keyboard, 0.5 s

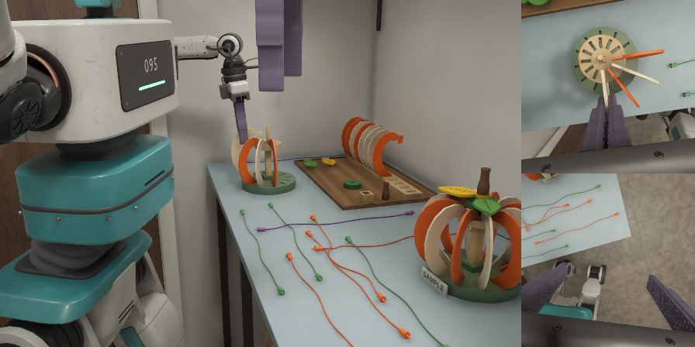R 24 55 547, 0 100 0, -21 0 -98, 128. L -54 314 1305, 10 99 2, 21 0 -98, 3. Base. Camera 459, -1 30 95, 100 2 0

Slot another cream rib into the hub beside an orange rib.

L> f12 x3
